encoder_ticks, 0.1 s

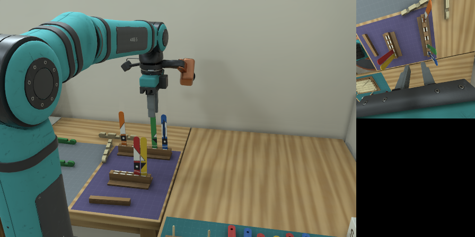R joints 17 -8 107 -1 82 83, 548 -156 192, -1 -1 -100, 98 -18 -1, 28. Camera -426 -215 594, 92 -2 -40, -1 -100 1
2247,1957,3262,2040,2975,2994,28

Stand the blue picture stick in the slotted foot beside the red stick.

2252,2018,3217,2031,2955,2990,28
